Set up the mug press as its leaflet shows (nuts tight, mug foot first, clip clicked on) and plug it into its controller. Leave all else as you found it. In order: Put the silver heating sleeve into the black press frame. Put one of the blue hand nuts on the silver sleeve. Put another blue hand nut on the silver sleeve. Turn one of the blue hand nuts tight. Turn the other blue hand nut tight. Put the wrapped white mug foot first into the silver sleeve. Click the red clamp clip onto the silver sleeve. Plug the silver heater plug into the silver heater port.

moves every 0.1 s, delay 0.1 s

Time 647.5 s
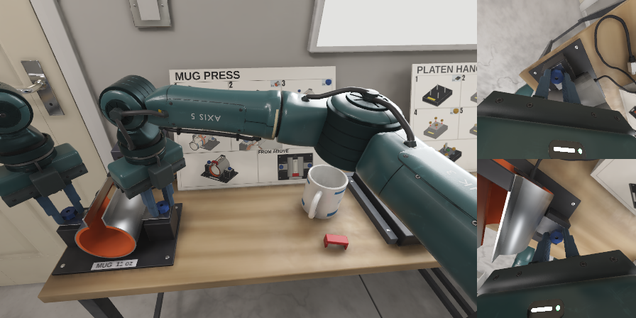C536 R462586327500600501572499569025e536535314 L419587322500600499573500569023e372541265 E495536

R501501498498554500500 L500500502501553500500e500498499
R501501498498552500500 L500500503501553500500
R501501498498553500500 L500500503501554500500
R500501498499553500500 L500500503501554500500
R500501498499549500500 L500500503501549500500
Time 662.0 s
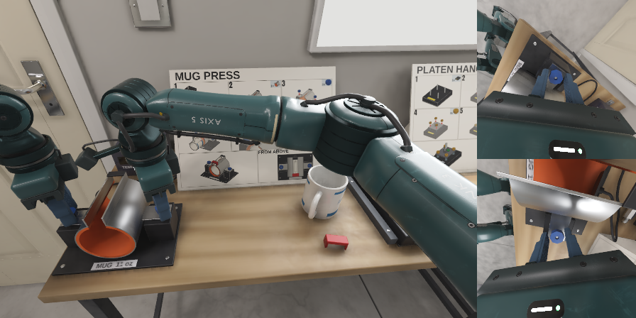C536 R463587326500600500435500576031e536537314 L418588323500600501435500576031e372540264 E495536

R500500500500447501500 L500500500499447499500
R500500500501448500500 L500500500500447500500e501497501
R500500500501447500500 L500500500500447500500
R500500500500450500469 L500500500500451500469
R500500500500468500500 L500500500500469500500
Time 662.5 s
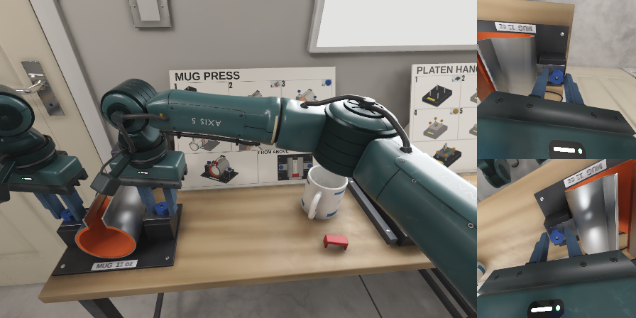C536 R463587326500600500400500499031e536538314 L418588323500600500400500500031e372540264 E495536

R500500500500489500500
R500500500500503500500 L500500500500502500500
R500500500500511500500 L501500500500511500500
R500500500500528500500 L500500500500528500500
R500500500500545500500 L500500500500545500500e500498499
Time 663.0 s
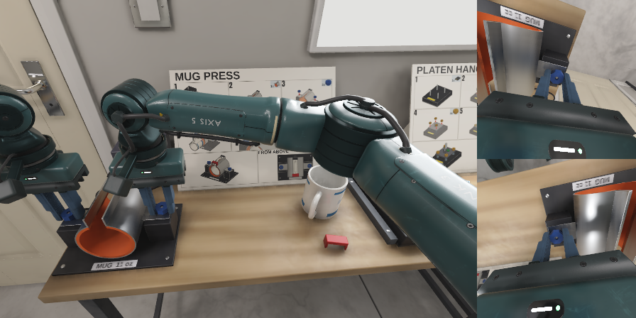C536 R462587326500600500400500500024e536538314 L418588323500600500400500501023e372541264 E495536

R501500500500553500500 L500500500500553500500
R501500500499555500500 L500500500500554500500
R501500500499555500500 L500500500500555501500
R501500500499555500500 L499500500500555501500
R501500500500555499500 L499500500500555501500e500499500
